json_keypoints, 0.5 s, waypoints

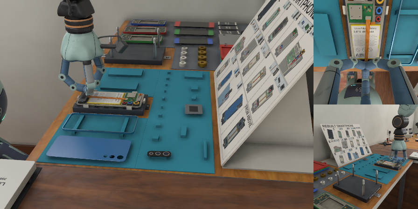R 306 -47 30, 0 -1 -100, -49 -87 1, 0, tips 0 -9 129, 6 3 129, -6 3 129. Base. Camera 559 -768 399, -11 87 -47, 99 12 0
{"arm": {"points": [306.1, -45.4, 149.8, 311.1, -38.1, 29.8, 301.3, -55.6, 30.0], "thumb": [0.0, -8.6, 129.4], "index": [6.0, 2.9, 128.7], "middle": [-6.1, 2.9, 129.0]}, "base": [0.0, 0.0, 0.000]}

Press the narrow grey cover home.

{"arm": {"points": [302.3, -47.2, 148.8, 308.2, -35.6, 28.8, 294.9, -59.4, 28.9], "thumb": [0.0, -11.0, 133.0], "index": [10.0, 6.0, 132.5], "middle": [-10.2, 5.9, 132.7]}, "base": [0.1, 0.0, 0.000]}
